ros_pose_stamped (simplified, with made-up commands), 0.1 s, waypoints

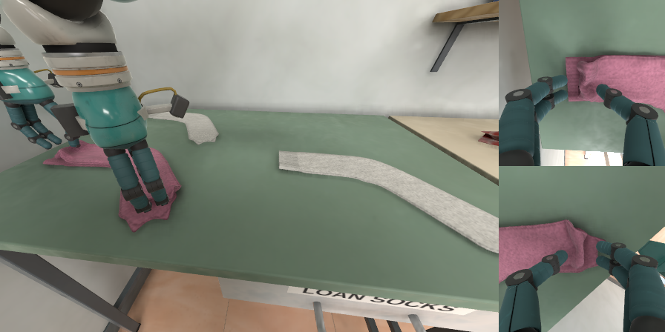R 360 194 179, 0 0 -100, -75 -66 0, 39, tips 0 -29 145, 12 27 146, -12 28 146. L 476 500 181, 0 0 -100, 8 -100 0, 39, tips 0 29 145, 12 -28 146, -12 -28 146. Base. Head 9 36. Camera 195 13 359, 80 12 -58, 15 -99 0
right_pose: {position: {x: 0.3602, y: 0.1940, z: 0.1794}, orientation: {x: -0.911, y: 0.412, z: -0.001, w: 0.000}}
right_gripper: {position: 0.0390}
right_thumb: {thumb_x: 0.0000, thumb_y: -0.0286, thumb_z: 0.1451}
right_index: {index_x: 0.0115, index_y: 0.0275, index_z: 0.1465}
right_middle: {middle_x: -0.0115, middle_y: 0.0276, middle_z: 0.1464}
left_pose: {position: {x: 0.4759, y: 0.4997, z: 0.1812}, orientation: {x: 0.999, y: 0.041, z: 0.002, w: 0.001}}
left_gripper: {position: 0.0393}
left_thumb: {thumb_x: 0.0000, thumb_y: 0.0289, thumb_z: 0.1454}
left_index: {index_x: 0.0115, index_y: -0.0276, index_z: 0.1463}
left_middle: {middle_x: -0.0115, middle_y: -0.0276, middle_z: 0.1463}
base: {forward: 0.0000, left: 0.0000, turn_left: 0.000}
head: {pan: 0.149, tilt: 0.621}

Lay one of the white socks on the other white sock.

right_pose: {position: {x: 0.3608, y: 0.1940, z: 0.2046}, orientation: {x: -0.911, y: 0.411, z: -0.003, w: 0.000}}
right_thumb: {thumb_x: 0.0000, thumb_y: -0.0290, thumb_z: 0.1452}
right_index: {index_x: 0.0115, index_y: 0.0285, index_z: 0.1464}
right_middle: {middle_x: -0.0115, middle_y: 0.0272, middle_z: 0.1462}
left_pose: {position: {x: 0.4775, y: 0.5007, z: 0.2078}, orientation: {x: 0.999, y: 0.041, z: 0.003, w: 0.000}}
left_gripper: {position: 0.0396}
left_thumb: {thumb_x: 0.0000, thumb_y: 0.0284, thumb_z: 0.1453}
left_index: {index_x: 0.0115, index_y: -0.0278, index_z: 0.1462}
left_middle: {middle_x: -0.0115, middle_y: -0.0285, middle_z: 0.1464}
base: {forward: 0.0004, left: -0.0005, turn_left: 0.000}
head: {pan: 0.139, tilt: 0.624}
